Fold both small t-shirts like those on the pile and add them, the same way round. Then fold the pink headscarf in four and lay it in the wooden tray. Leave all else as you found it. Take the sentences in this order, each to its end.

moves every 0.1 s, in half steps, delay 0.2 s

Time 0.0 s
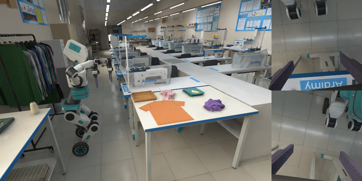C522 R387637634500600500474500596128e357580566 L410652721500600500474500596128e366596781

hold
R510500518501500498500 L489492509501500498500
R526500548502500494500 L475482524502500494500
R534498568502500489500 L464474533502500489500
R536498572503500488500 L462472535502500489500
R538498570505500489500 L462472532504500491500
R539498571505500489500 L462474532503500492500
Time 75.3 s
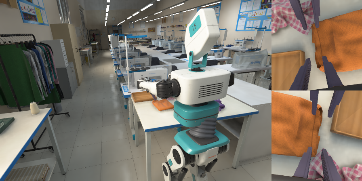C522 R572676627476596513474480594026e646601571 L545676619535589528525520405033e510601528

R503448492498500499500 L500442488501506503500
R502470489498500496500 L500460488501518506500
R502488489498500496504 L497476486502526508505e501478503
R504492491498500496500 L498482484503530509500
R503492488496500495500 L495480482503530509500
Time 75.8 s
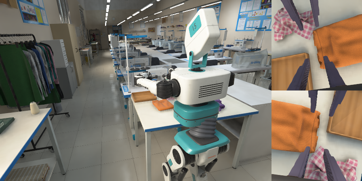C522 R572663625476596513475481595038e650594573 L545662617534590527518522404039e504593526

R502494487496500495500 L490482479503530509500
R502494487498500496503 L488484478502530511504
R502492487498500496500 L487486477502528511500
R502492487498500496500 L486486474503528509503
R501494484498500496500 L483486472503530509500
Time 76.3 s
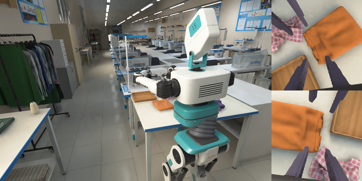C522 R573661621481597511474484595045e649592573 L543657611531593520485526404048e502588526

R501494484498500496503 L480488472501530510500
R503494485496502495500 L481488471501528510500
R503496485496502495500 L480490468503528509505
R501496484498500496500 L478490469503530509500
R502496482498500496503 L476490467502530511500
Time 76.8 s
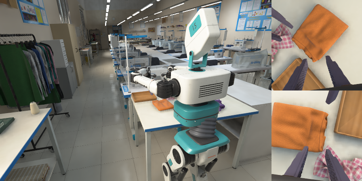C522 R574659617485598508474488596048e649590573 L538653603527595514457525413056e497585523

R502496482498500496500 L477490466502528511500
R502496482498500496500 L477492463502528511505
R500496481498500496500 L475494462501528510500
R500498481496500495504 L475494462502530508500
R500498481496500495500 L475492462503530509500
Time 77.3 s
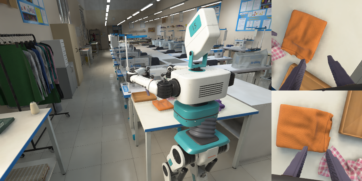C522 R574658612488599507474490596051e649589573 L531651594521597511433522430061e490582517

R500498481498500496500 L473492461502528511505
R502498479498500496500 L473492461502528511500
R502498479498502496503 L475492462501530510500
R500498478498502496500 L476494460501530510500
R500498478496500495500 L477494459503528509505
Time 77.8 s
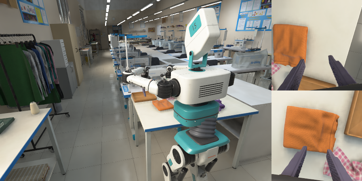C522 R574657607492600505474493596055e648588573 L525649584515598509415517449066e483580510

R500498478496500495500 L475492457503528509500e476486467
R500500478498500496503 L476492460502528511500
R500500478498500496500e494492501 L479492460501528510500
R500500478498500496500e494490501 L480490458501530510505
R498498477498500496500 L480490458503530509500
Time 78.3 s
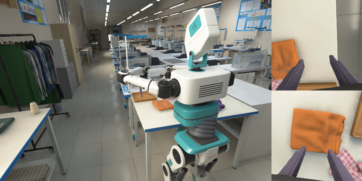C522 R574657601496600502474497597061e647587573 L518647572506599509403508478071e476577501

R498500477498500496503 L481490459503528509505
R498500477498500496500 L484490458503528507500
R497502476 L487490458505530503512
R495506475 L491490456507530500500
R493510474500500500503 L493490452508528498512
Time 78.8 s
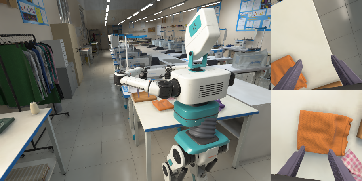C522 R574657594500600500474500597064e646586573 L513644560501599512400501506091e471576491

R492514473 L493490450507528497500
R490518472 L494488448507530497511
R489520469 L496488445507530497500
R492516476 L495492456506522499500
R495506489 L497498479503510499500e494518472
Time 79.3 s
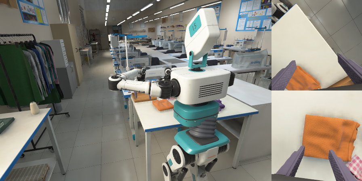C522 R572660587500600500474500597067e645587573 L511641546507598519406500535116e464578473

R498502499498500499503 Le498524499
Le498528506
Le499530509
Re498500499 L500500500e500528507
R500500500500500500503 Le501526506
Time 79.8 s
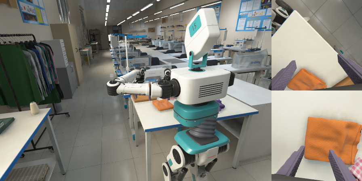C522 R571662585501600500474500597067e644588572 L510640542509598520409500541116e463584466

R500500500 Le503528507
R501500498 L499500497500502500512
R498502496 L498498492500504500500e498510489
R497506493 L499498487501506498500
R497504493 L500498486503506499500
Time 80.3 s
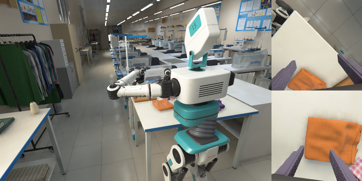C522 R571662584501600500474501597070e644588572 L510640542509598520409500542116e463590467

R497504493 L500498488503506499500
R497506493 L499498487500506500500
R497506493 L503498488500508500500e500512493
R498504492 L508496488503506499500e504542498
R497502493 L504496486504502498500e508568496
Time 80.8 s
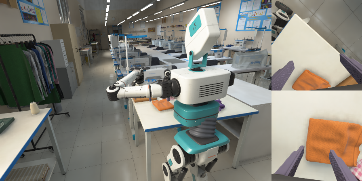C522 R570663583501600500474501597070e644589572 L510639538511597521412500548128e463591463

R496502495 L495500485502498497500e510562492
Le507534497
L498500499500498500500
R502500501
hold
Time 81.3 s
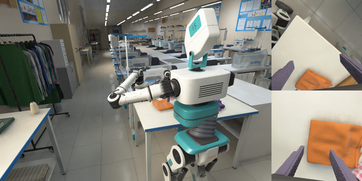C522 R569664581501600500474500597070e643590572 L510639535513597523413500548128e464603461

hold
R500530488507500504493
R502558479513500506488
R500560481514500504500
R499550490512500503500
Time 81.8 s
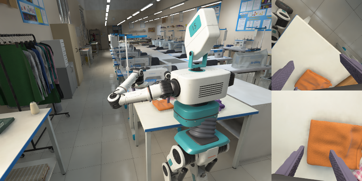C522 R570669579499600503474497597070e644591572 L510639535513597523412500548128e464603461

R499544494
R500540500
R500532500
R500524500
R500514500
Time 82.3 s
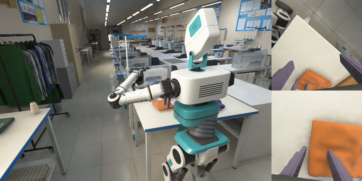C522 R570682578497599510474490596058e645597572 L510639535513597523412500548128e464603462

hold
hold
hold
R500502500
R500504500
R500508500
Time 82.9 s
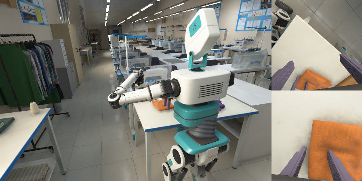C522 R570684578497599510474490596058e645599571 L510639535513597523412500548128e464603462

R500508500
R500508500
R500508500
R500508500
R500506500
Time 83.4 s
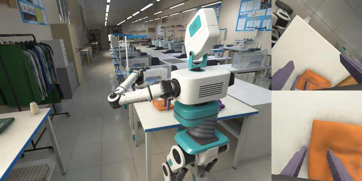C522 R570686578497599510474490596058e644600571 L510639535513597523412500548128e464603462

R500506500
hold
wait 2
R500506500
R500506500498500499492
hold
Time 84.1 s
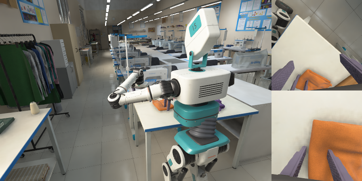C522 R570687578497599510474489596058e644600571 L510639535513597523412500548128e464603461

hold
hold
R501506498497500501490
R500506500497500501490
R501508503497500501493
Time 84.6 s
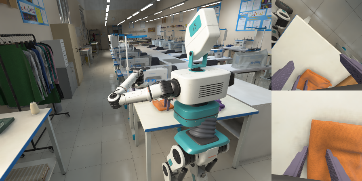C522 R569687578497599511474489596042e644600571 L510639535513597523412500548128e464603461

R499508504
R501508503498500499492
R499508504
R499508504498500499492
R501508506
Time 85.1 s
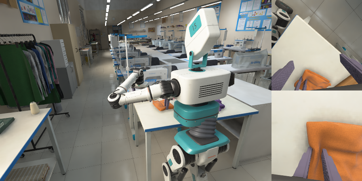C522 R569687579497599511474489596027e644600571 L510639535513597523412500548128e464603461

R501508506497500501490
R500508507
R500510507498500499500
R500510507
R502508508500500500493
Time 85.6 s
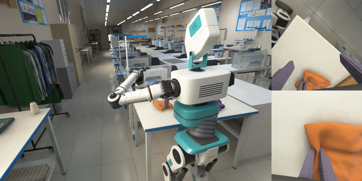C522 R568686580496599510474489596014e644600571 L510639535513597523412500548128e464603461

R501508510500500500493
R502510508498500499495
R502510508498500499495
R503510507500500500495
R503508507
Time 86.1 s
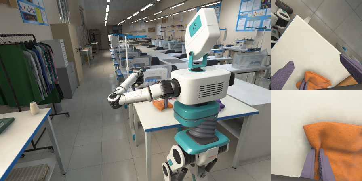C522 R568686582496599510474490596010e643600571 L510639535513597523412500548128e464603461

hold
hold
hold
R503480507501500498500
R501452513
R499438516499500497500
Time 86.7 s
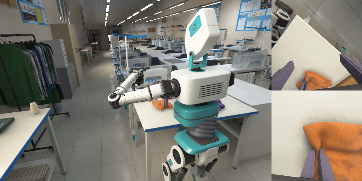C522 R568686583496599510474490596010e643600571 L510639535513597523412500548128e464603462

R498434513
R498434513
R497434515501498498500
R497436515
R496436514
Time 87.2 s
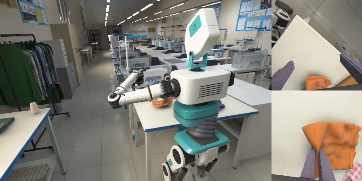C522 R568670586498599510474490596010e643592572 L510639535513597523412500548128e464603462

R496436517
R495436516
R495436516500500500500
R496436514
R496436517
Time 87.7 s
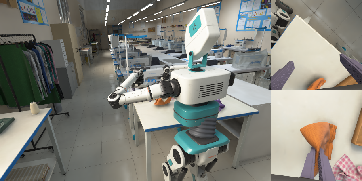C522 R567652591498599510473490596010e642583572 L510639535513597523412500548128e464603462

R496440517
R497464508
R499488502
hold
hold
